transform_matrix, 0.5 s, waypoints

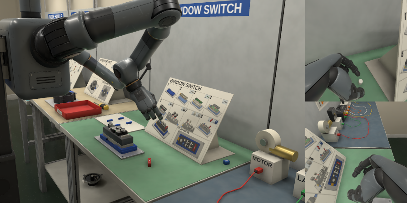R 458 -153 173, 60 20 -78, -20 -90 -39, 19, tips 17 22 124, 26 71 125, 6 44 74, -13 40 67. L 656 189 83, -24 -61 -75, -97 15 19, 17, tips 17 -23 124, 26 -69 125, 6 -44 74, -13 -40 66. Base. Camera -178 -1046 521, 55 79 -26, 82 -57 2
right matrix: 0.776 -0.202 0.597 0.458 -0.387 -0.901 0.199 -0.153 0.498 -0.385 -0.777 0.173; gripper: 0.019; thumb: 0.017 0.022 0.124; index: 0.026 0.071 0.125; middle: 0.006 0.044 0.074; ring: -0.013 0.040 0.067
left matrix: 0.000 -0.971 -0.240 0.656 -0.774 0.152 -0.614 0.189 0.633 0.186 -0.752 0.083; gripper: 0.017; thumb: 0.017 -0.023 0.124; index: 0.026 -0.069 0.125; middle: 0.006 -0.044 0.074; ring: -0.013 -0.040 0.066
base: 0.000 0.000 0.000

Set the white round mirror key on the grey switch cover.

right matrix: 0.776 -0.202 0.597 0.458 -0.387 -0.901 0.199 -0.153 0.497 -0.385 -0.777 0.173
left matrix: 0.134 -0.983 -0.126 0.670 -0.766 -0.022 -0.643 0.194 0.629 0.183 -0.756 0.042; thumb: 0.018 -0.023 0.124; index: 0.025 -0.069 0.125; middle: 0.006 -0.044 0.075
